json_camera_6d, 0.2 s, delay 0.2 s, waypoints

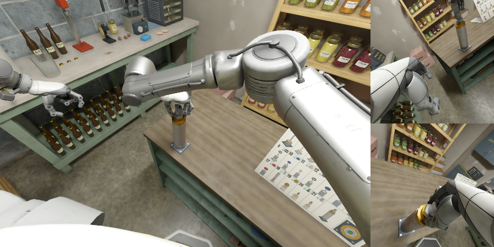R -26 -44 645, 1 65 76, 98 -14 11, 33, tips 14 24 134, 26 72 136, 7 74 136, -11 44 64. L -463 -53 641, 5 69 73, -73 52 -45, 37, tips 13 -14 128, 16 -88 129, 7 -47 80, -11 -43 71. Base. Camera 708, 0 -65 -76
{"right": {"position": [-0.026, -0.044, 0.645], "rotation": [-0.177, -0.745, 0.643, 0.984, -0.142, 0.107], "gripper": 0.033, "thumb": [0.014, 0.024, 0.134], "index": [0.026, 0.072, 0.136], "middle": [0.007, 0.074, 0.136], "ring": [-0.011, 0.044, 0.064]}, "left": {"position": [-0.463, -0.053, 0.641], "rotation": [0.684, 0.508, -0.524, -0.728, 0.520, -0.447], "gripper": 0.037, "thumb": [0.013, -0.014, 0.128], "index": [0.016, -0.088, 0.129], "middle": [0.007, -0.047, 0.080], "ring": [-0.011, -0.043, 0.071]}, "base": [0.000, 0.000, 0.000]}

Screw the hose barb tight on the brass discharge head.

{"right": {"position": [-0.026, -0.043, 0.644], "rotation": [-0.114, -0.751, 0.650, 0.993, -0.099, 0.060], "gripper": 0.037, "thumb": [0.014, 0.021, 0.134], "index": [0.025, 0.076, 0.136], "middle": [0.007, 0.077, 0.136], "ring": [-0.011, 0.043, 0.065]}, "left": {"position": [-0.463, -0.052, 0.641], "rotation": [0.674, 0.515, -0.529, -0.737, 0.514, -0.439], "gripper": 0.037, "thumb": [0.013, -0.014, 0.128], "index": [0.016, -0.088, 0.129], "middle": [0.007, -0.047, 0.079], "ring": [-0.011, -0.044, 0.070]}, "base": [0.000, 0.000, 0.000]}
